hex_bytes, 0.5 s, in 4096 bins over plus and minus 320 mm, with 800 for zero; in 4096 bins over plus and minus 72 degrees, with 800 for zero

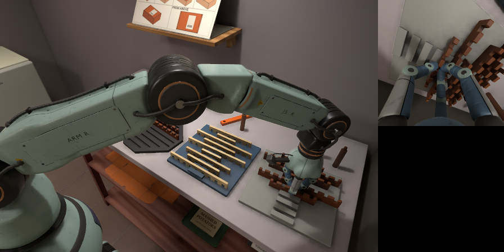R 297 560 397, 0 100 1, 55 0 84, 4, tips 0 -15 147, 6 4 147, -7 4 147. Camera 1455, -2 63 78, 100 3 0

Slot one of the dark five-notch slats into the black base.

84080A75B800800800FFF80081F7F27D77EB7E28237EB7E9
